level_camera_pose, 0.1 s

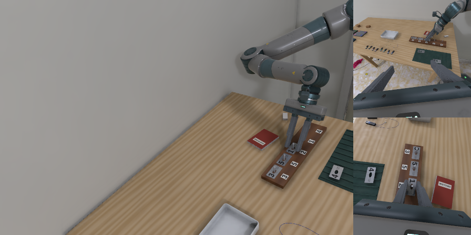R 305 716 733, -34 87 -35, -71 0 70, 30. L 614 514 436, -69 66 28, 34 -4 94, 128. Camera 1550, -10 57 82, 98 18 0
R576679433466587465429500570030 L654629359431566528534496594128

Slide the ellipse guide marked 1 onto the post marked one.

R576674433466587465429500570027 L653629359
